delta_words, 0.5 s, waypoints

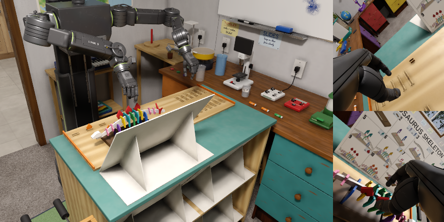R -123 546 1012, 4 100 -6, 57 -7 -82, 20, tips 13 16 105, 12 62 105, 5 37 60, -9 35 52, -19 34 47. L 134 545 1268, 0 100 0, -64 0 77, 18, tips 12 -18 105, 13 -61 106, 6 -36 62, -8 -33 56, -18 -33 50. Base. Camera 721, 2 51 86, 100 -4 0

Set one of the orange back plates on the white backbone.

R left 99 down 63 near 11 tipaway 3 ccw 4 tipleft 3 close 1t500500500i500500500m500500503r500499503l500500501 L left 1 tipaway 0 open 1t500500500i500499500m500500500r500500500l500500500 B500500500
